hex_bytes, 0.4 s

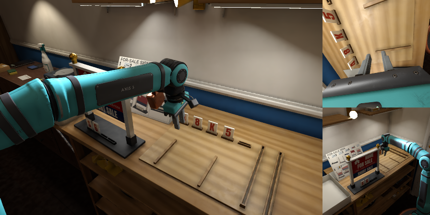R 57 456 627, 13 99 10, -57 16 -81, 30. Base. Camera 600, -2 52 85, 100 4 0

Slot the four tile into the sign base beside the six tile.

6363CB82E70D7A17E0BA7800800800
